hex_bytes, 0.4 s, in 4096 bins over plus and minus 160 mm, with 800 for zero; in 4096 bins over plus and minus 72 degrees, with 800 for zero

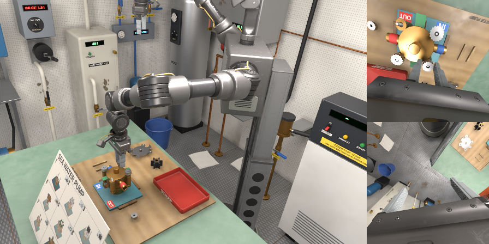R -197 365 1560, 0 100 0, -9 0 -100, 110. L -214 776 958, 0 100 0, -60 1 80, 30. Base. Camera 909, 3 51 86, 100 -7 0

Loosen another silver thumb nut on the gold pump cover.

8008008008008008000007FF80680A7FF807DB8B95800800800
